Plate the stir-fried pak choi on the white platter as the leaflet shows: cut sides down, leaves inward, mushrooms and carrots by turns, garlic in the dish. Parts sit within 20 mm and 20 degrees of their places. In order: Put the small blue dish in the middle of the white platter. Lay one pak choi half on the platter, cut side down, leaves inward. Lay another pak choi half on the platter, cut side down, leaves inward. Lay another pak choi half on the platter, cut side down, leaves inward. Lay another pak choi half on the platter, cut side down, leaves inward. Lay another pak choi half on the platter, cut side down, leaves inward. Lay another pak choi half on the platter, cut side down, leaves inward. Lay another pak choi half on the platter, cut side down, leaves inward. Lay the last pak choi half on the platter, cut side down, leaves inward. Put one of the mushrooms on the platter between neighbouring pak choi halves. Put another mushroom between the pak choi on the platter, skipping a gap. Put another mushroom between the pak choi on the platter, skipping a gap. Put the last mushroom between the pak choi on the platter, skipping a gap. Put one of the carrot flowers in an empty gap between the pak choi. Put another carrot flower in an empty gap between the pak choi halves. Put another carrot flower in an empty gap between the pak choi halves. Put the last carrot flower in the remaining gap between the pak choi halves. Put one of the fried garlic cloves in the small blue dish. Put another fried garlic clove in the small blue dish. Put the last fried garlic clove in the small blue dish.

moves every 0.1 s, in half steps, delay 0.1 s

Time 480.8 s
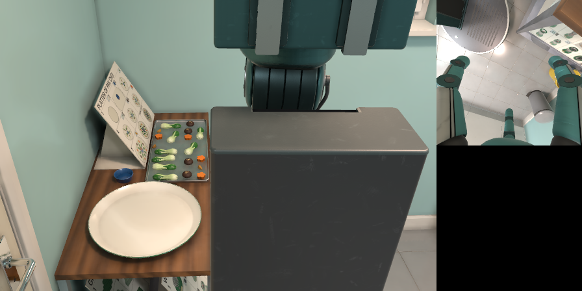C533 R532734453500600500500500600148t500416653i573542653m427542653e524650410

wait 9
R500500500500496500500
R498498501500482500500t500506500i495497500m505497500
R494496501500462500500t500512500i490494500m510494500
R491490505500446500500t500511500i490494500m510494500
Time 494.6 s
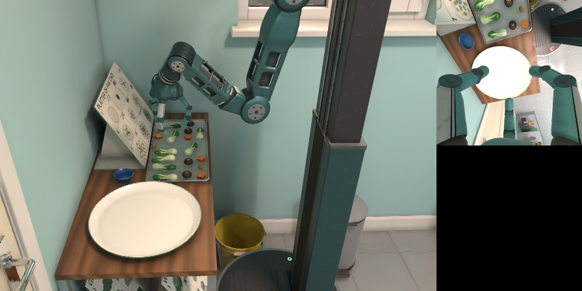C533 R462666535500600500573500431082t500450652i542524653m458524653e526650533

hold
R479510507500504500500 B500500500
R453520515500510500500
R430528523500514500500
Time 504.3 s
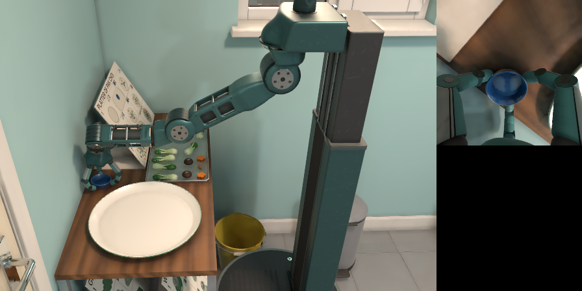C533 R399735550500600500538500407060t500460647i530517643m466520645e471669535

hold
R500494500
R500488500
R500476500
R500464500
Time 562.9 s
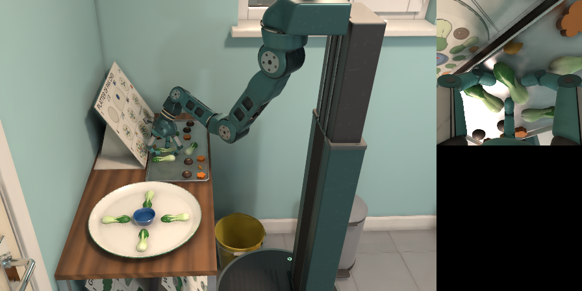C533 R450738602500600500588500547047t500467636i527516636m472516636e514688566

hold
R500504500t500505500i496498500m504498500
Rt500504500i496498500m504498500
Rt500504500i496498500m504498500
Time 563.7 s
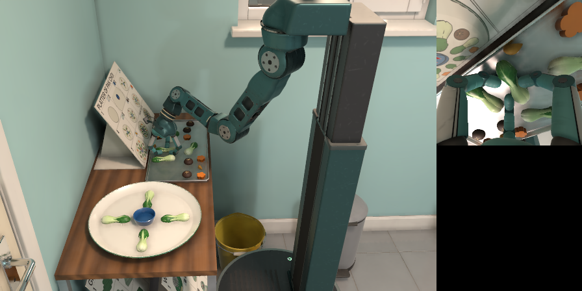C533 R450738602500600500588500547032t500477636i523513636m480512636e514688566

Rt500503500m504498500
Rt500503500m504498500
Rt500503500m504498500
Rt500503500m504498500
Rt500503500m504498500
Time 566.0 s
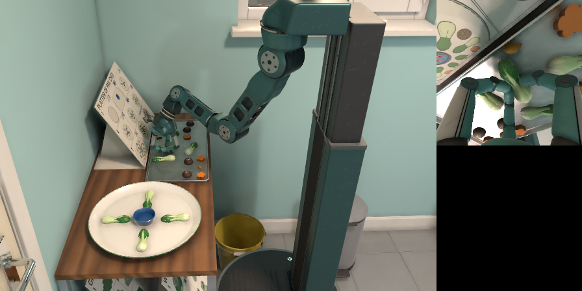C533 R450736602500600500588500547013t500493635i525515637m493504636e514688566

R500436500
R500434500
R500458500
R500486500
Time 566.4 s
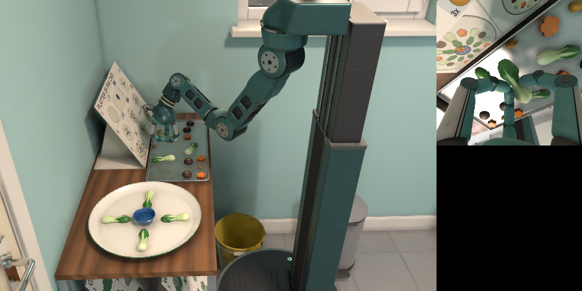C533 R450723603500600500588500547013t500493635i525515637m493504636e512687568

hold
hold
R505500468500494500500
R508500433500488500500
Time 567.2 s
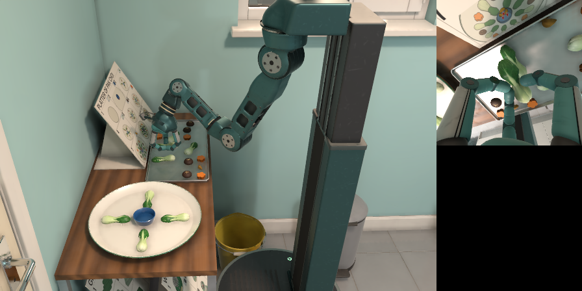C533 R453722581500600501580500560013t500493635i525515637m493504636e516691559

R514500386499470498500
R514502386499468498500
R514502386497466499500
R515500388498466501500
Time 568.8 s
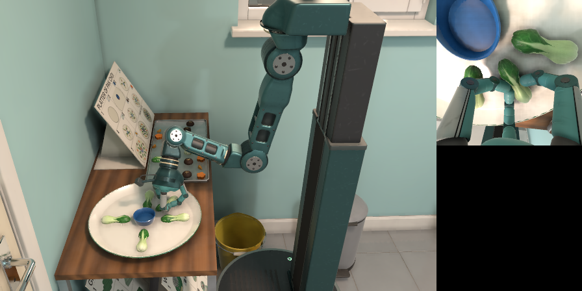C533 R461737519500600500527500596013t500493635i525515637m493504636e529698537

Rt500480501i500500499m482510500
Rt500482502i501501500m482511501
Rt500489501
Rm495503500
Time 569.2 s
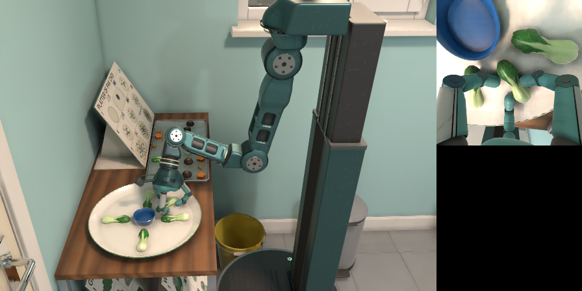C533 R461737519500600500527500596039t500473637i525515636m477513636e529698537

Rt500499500
hold
hold
hold
R500482500m500500501
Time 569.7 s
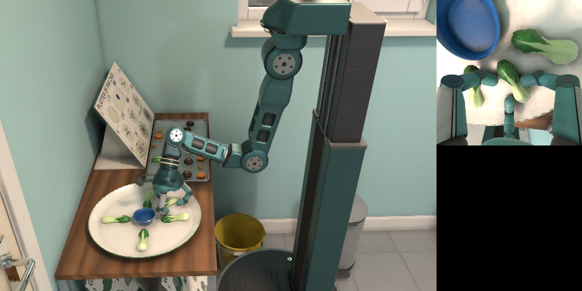C533 R461737519500600500527500596043t500470637i526515637m474515636e529698537

R499462503500502500500
R496442521500514500500
R493434545500530500500t500497500i502501500m498501500
R489450573500550500500
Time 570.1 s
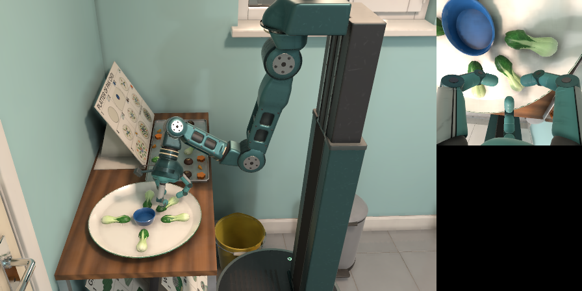C533 R461727522500600500534500594043t500470637i526515637m474515637e527697537

R483476595500566500500
R480492603500570500500
R482498607502572499500
R483502608502572499500
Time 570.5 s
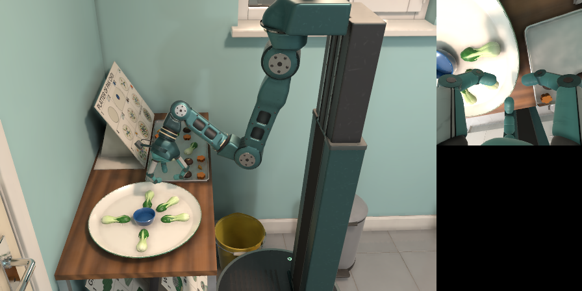C533 R457722543500600499574501568048t500467637i528516637m472516637e526697541

R482502609502572499500
R480502610502572499500
R479502613503572501500
R480506615503570501500
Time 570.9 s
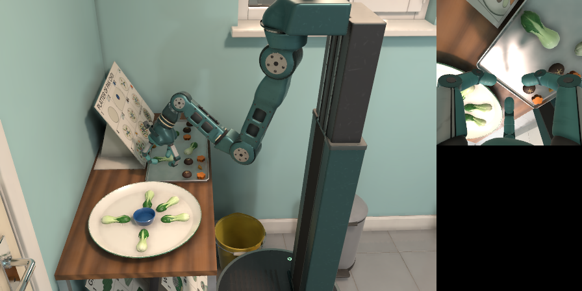C533 R453722566501600499598500520048t500467637i528516637m472516637e524696546

R482508609503564501500
R484508597503556501500
R486508577503544501500
R492506543503524501500
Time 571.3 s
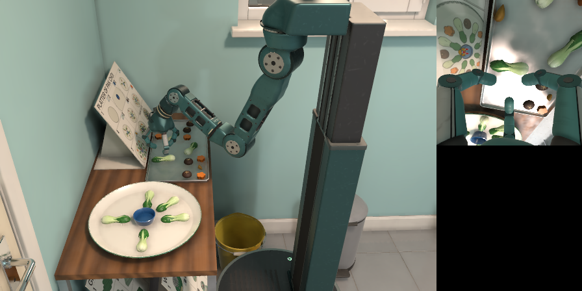C533 R449724588500600499597500475048t500467637i528516637m472516637e518693553

R496504514502508499500
hold
hold
R502498499
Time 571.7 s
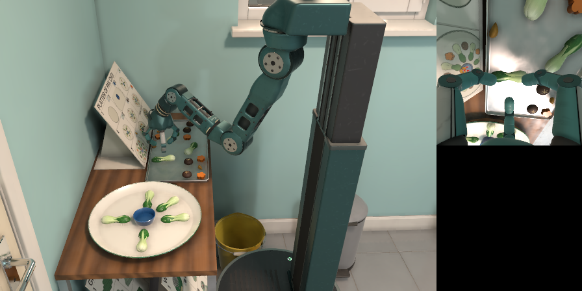C533 R448724592500600500595499468048t500467637i528516637m472516637e516692555

R500490500e502492499
R500474500e502474499
R500458500e500460500
R500454500e500456500
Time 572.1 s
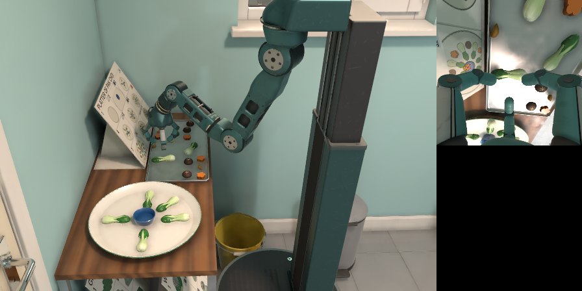C533 R448720592500600500595500468048t500467637i528516637m472516637e516690555

R500460500e502458499
R500474500e503470498
hold
hold
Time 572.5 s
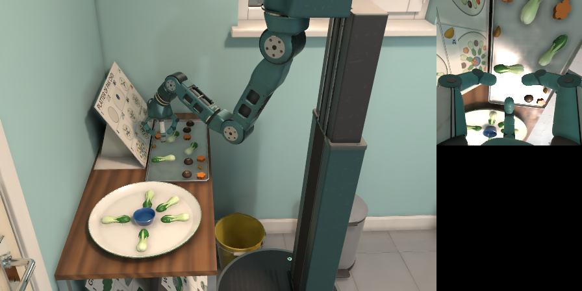C533 R448713592500600500595500468048t500467637i528516637m472516637e517681555

hold
hold
R500520500501502502500
R501542502501504502500
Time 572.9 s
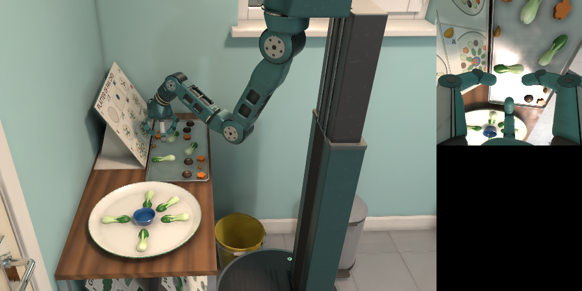C533 R448714592500600500595500468048t500467637i528516637m472516637e517681555

R501552502500506500500
R501548502
R500530500
hold
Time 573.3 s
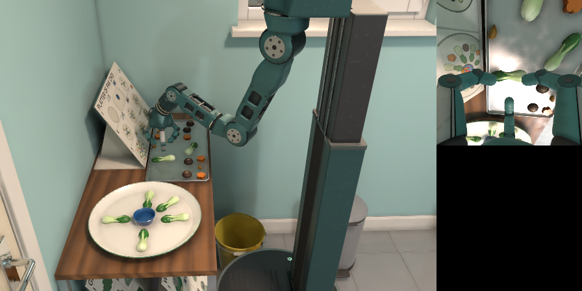C533 R448724592500600500594500465048t500467637i528516637m472516637e519683553

hold
hold
R501528502500498500500
R501554502500494500500
R503556501
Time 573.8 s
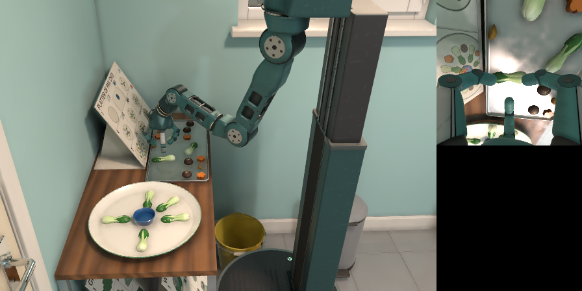C533 R448727592500600500594500466048t500467637i528516637m472516637e520683553

R501542502
R500528500
R500516500t500503500i497498500m502499500
R500510500t500505500i495497500m504498500
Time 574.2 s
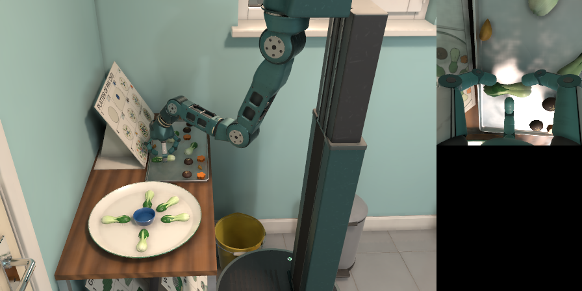C533 R449736593500600500595500468048t500467637i528516637m472516637e521683552

R500510500
Rt500504500i495497500m505497500
Rt500505500i495497500m505497500
hold
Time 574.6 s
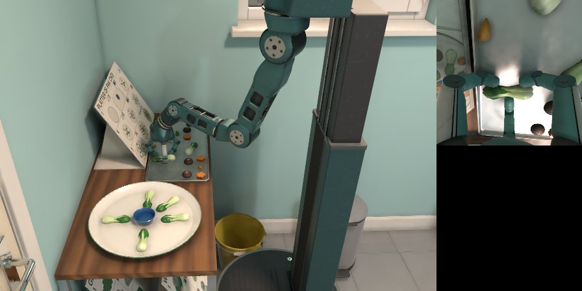C533 R449738593499600500595501468038t500473637i523513637m476514637e521683552

Rt500504500i496497500m499500500
Rt500503500i495497500
Rt500504500
Rt500504500i495497500
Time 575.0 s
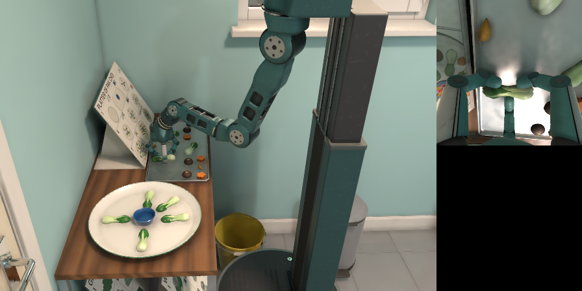C533 R448738593500600500595500468031t500477637i518511637m477513637e521683552

Rt500504500i495497500
Rt500504500
Ri495497500
Rt500504500i495497500
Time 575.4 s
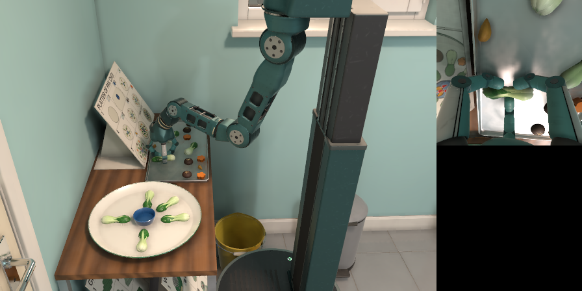C533 R448738593500600500595500468025t500482637i514508637m476514637e521683552

Rt500504500
Rt500504500i495497500
Rt500504500i495497500m501500500
Rt500504500
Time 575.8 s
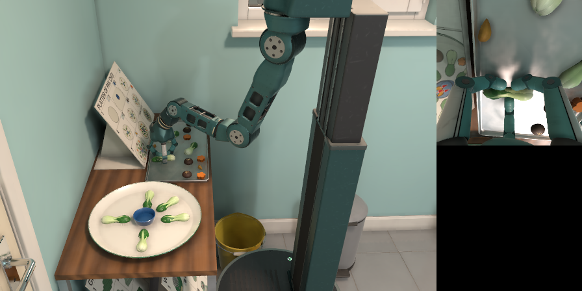C533 R448738593500600500595500468020t500486637i510506637m475515637e521683552

Rt500504499i495497499
Rt500505499
Rt500504500m501499499
Rt500504500
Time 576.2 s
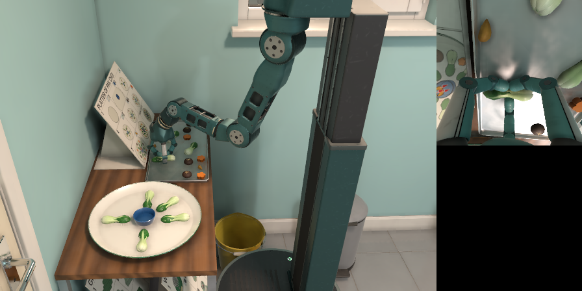C533 R448738593500600500595500468015t500491636i507504637m474515637e521683552

Rt500500499i497498498m503498499
Rt500501497i494497495m506497497
Rt500502497i493496495m507496497
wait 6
Rt500501500i497498498m504498499
hold
R502496499
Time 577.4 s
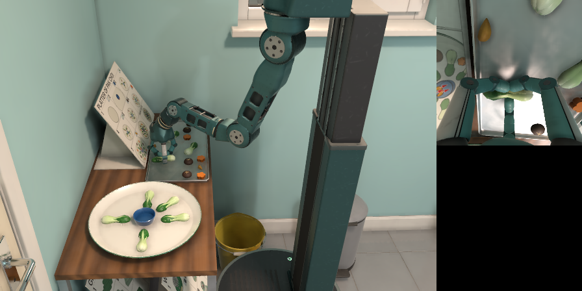C533 R448738593500600500595500468014t500492636i507504637m474515637e521683552

R502486499
R500468500t500501499i495497497m505497498
R500450500t500502498i495497496m506497497
R500436500
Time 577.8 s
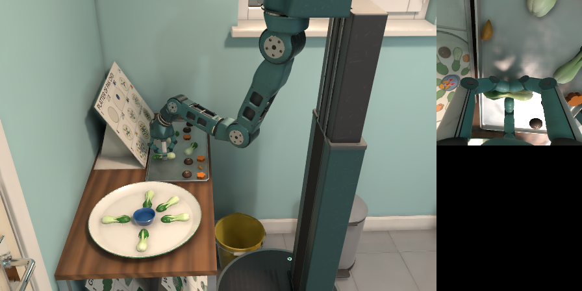C533 R449733593500600500595500468014t500492636i506504637m474515637e521683552

R500434500
R498456501i495497496
Ri494497496m507496497
Ri495497497m506497497
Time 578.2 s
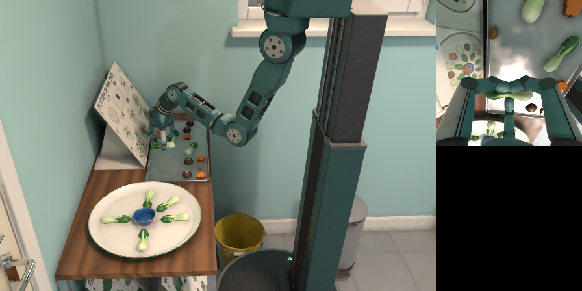C533 R449722593500600500595500468013t500492635i506504636m474515637e520683553

Rt500501500i497498498m504498498
R500500496500496500500
R494500478500482500500
R487500457500464500500
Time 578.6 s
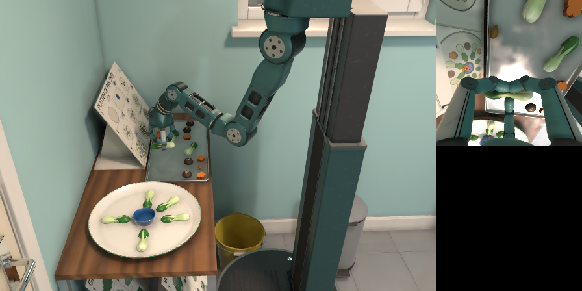C533 R448722592500600500595500470014t500492636i506504637m474515637e519683553

R479500438500448500500i496498497m505497498
R475500427500436500500t500502499
R474500423500432500500m505497497
R475500424500432500500t500502498i495497496m506497497
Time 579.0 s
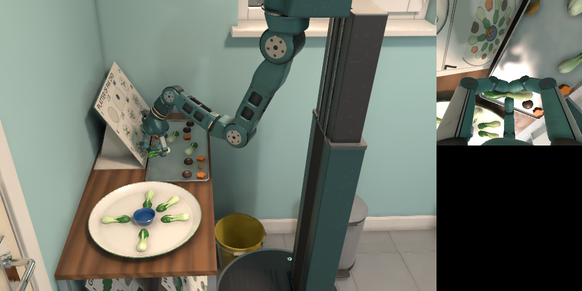C533 R444722578500600501599500511013t500492636i506504637m474515637e519683551

R475500424498432501500t500503498i494497496m507496497
R474500423497432499500
R473498424497432499500
R474500423498432501500
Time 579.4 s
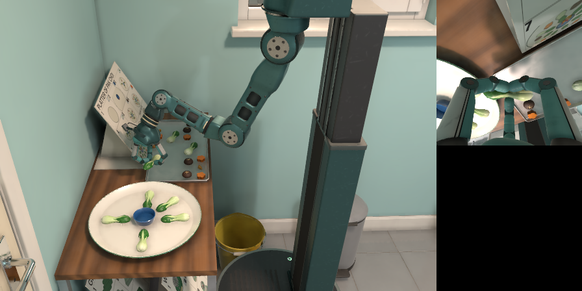C533 R439722561500600501581500558013t500493636i506504637m474515637e514681549

R474500423498432501500m507496496
R474500423500432500500
R474498423499432498500
R474500423499432498500
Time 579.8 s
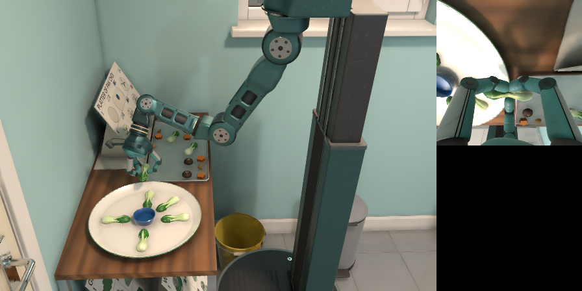C533 R433722544500600501542500591013t500493636i506504637m474515637e506678547

R473500421498432501500
R473502421498434501500
R473512421500434500500
R476526426500438500500
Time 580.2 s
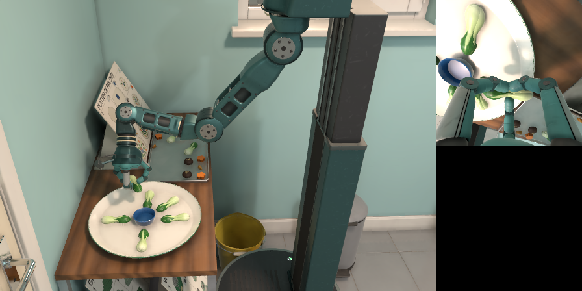C533 R428723527499600500492500600013t500493636i506504637m474515637e494671541

R485544449499458498500
R491554475497480499500
R497548495
R500532500
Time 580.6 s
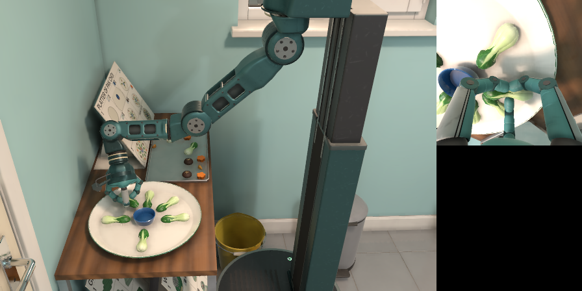C533 R425733518500600500466500594013t500493636i506504637m474515637e484662536

R501520502501500502500t500502498i495497496m506497497
R500510500t500501499i496498497m505497497
Rt500495500i502501498m504498498
R500502500t500485501i512507500m502499499
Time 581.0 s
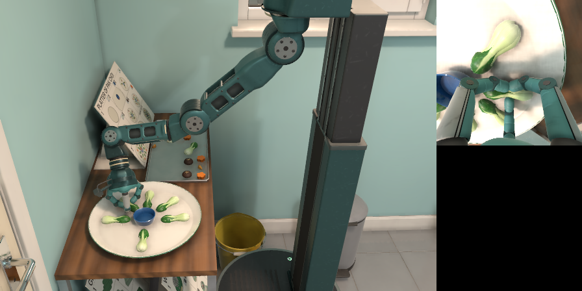C533 R425737518500600500466500594013t500492636i506504637m474515637e482661536

Rt500480501i518511500m500500499
Rt500482502i518511501
Rt500490500i511507500
Ri505503500
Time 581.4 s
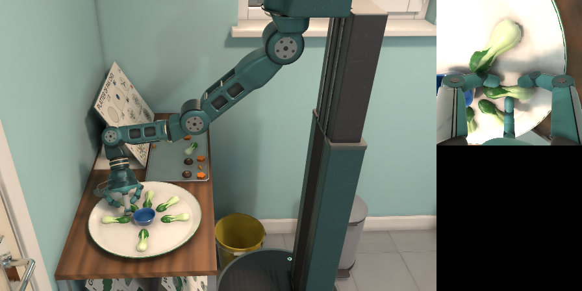C533 R425737518500600500466500594040t500472637i524514636m475515636e482661536

Rt500499499
hold
hold
R500484500
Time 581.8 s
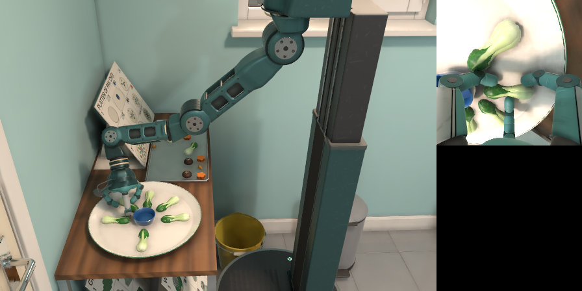C533 R425737518500600500466500594044t500470636i526515636m474515636e483661536

R501464502
R507444512500504500500
R517436530500510500500t500498500i502501500m498501500
R531450558498520501500
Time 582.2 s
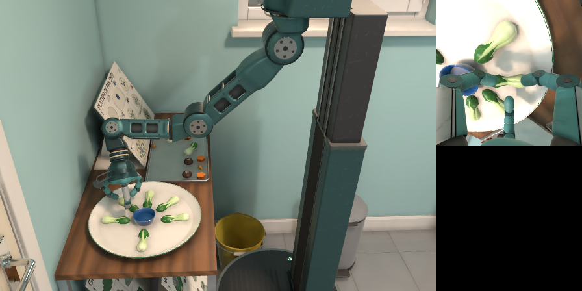C533 R426728520499600500468500595044t500470636i526515636m474515636e485664536

R545472583499528503500
R551490593500532504500
R553498594499534507500
R553502594499536507500
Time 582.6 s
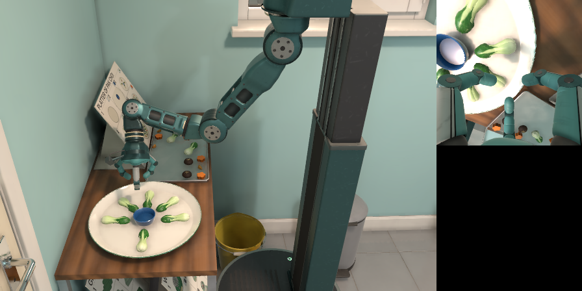C533 R434722537496600499488500599048t500468636i528516636m473516636e497673544

R551502593501536506500
R550502591501536506500
R550502591502538503500
R551500593500540500500
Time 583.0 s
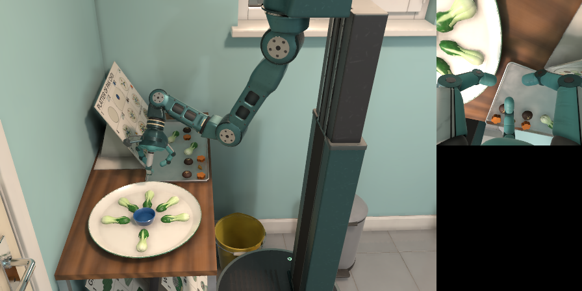C533 R445722557490600501515501599048t500468636i528516636m473516636e512680550

R549500594499540498500
R548502592500540496500
R548500592499540494500
R548500592498540492500
